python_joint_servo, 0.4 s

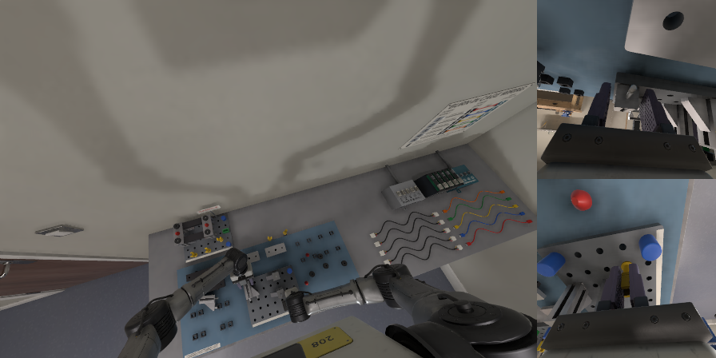R joints 1 25 -89 94 2 -69 0, 56 -77 69, 0 0 -100, -100 2 0, 12. L joints 19 19 -82 68 60 -74 -129, 180 105 49, -58 0 -82, -1 -100 0, 44. Torso joints 744. Base. Camera 218 -19 1011, 41 -13 -90, -30 -95 0
right.servo_j([0.025, 0.445, -1.559, 1.638, 0.036, -1.196, -0.006])
right.gripper.move(0.012)
left.servo_j([0.340, 0.334, -1.440, 1.192, 1.050, -1.291, -2.257])
left.gripper.move(0.044)
torso.move(0.744)
base.move(0.000, 0.000, 0.000)

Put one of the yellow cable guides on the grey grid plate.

right.servo_j([0.026, 0.442, -1.559, 1.633, 0.037, -1.200, -0.006])
right.gripper.move(0.027)
left.servo_j([0.340, 0.334, -1.440, 1.193, 1.050, -1.291, -2.257])
left.gripper.move(0.000)
